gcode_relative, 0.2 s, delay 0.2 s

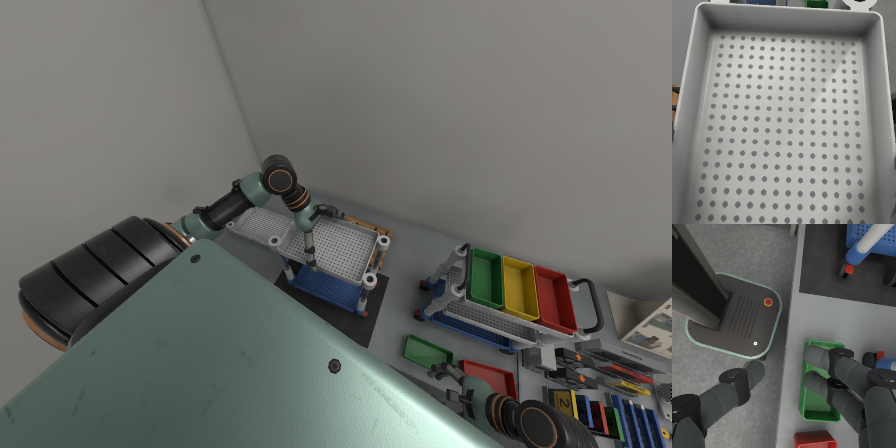R 232 -168 215, -1 42 -91, 94 32 14, 30, tips 0 -24 145, 12 23 146, -12 23 147. L 365 227 342, 8 -47 -88, -99 -16 0, 126, tips 0 88 137, 12 -86 139, -12 -88 137. Base. Head 33 55. Camera 113 40 878, 48 31 -82, 55 -84 0

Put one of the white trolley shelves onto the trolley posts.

T1 G91 G1 X0.0 Y0.0 Z0.0 A0.0 B0.0 C0.0 S29.7
T2 G91 G1 X1.8 Y-0.3 Z-0.2
